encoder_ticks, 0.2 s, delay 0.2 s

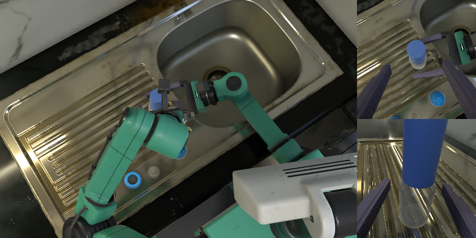R joints -3 3 -2 91 -103 67 -85, 453 14 51, 36 89 -27, 93 -37 0, 80. L joints 45 29 -33 128 -133 108 32, 409 27 192, 49 -25 -83, -45 -89 0, 80. Torso joints 762. Camera 145 206 1098, 23 -21 -95, -56 -83 5
2014,2086,2030,3083,875,2808,1076,80,2564,2376,1672,3505,535,3276,2408,80,762

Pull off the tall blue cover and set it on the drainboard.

2013,2075,2040,3084,863,2818,1074,22,2564,2376,1672,3505,535,3276,2408,80,763
